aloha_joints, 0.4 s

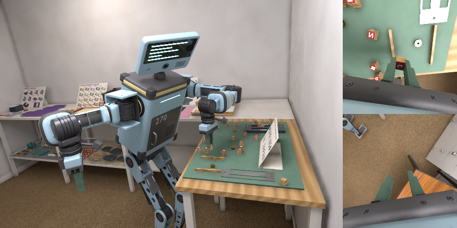R joints 107 103 -71 92 -88 104 -70, 293 -664 212, 0 1 -100, 86 -50 0, 36. L joints 106 15 -87 109 -96 92 -85, 392 -8 104, 1 -3 -100, 2 -100 3, 19. Torso joints 446. Base. Camera 1008 -971 633, -64 72 -29, 76 63 -11
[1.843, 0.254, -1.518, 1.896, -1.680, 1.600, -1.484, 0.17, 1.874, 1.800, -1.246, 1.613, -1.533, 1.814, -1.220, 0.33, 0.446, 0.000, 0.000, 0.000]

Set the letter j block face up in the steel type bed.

[1.814, 0.616, -1.478, 2.040, -1.678, 1.578, -0.886, 0.00, 1.873, 1.800, -1.247, 1.613, -1.534, 1.813, -1.220, 0.33, 0.446, 0.000, 0.000, 0.000]
